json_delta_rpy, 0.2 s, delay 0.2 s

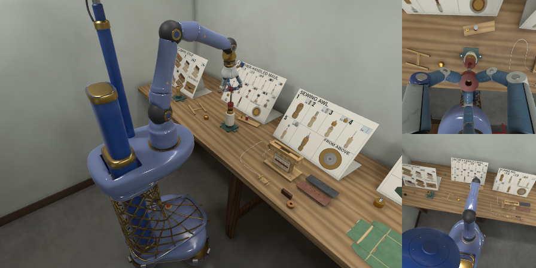R 507 29 1060, 14 5 -99, -45 -89 -10, 30, tips 0 -24 132, 20 10 132, -20 10 131. Base. Camera -310 -877 1659, 45 66 -60, 82 -57 -3

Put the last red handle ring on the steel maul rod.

{"arm": {"position": {"x": -0.1, "y": 0.1, "z": -8.4}, "rotation": {"roll": -0.1, "pitch": 0.1, "yaw": -0.2}, "grip": 0.10}}
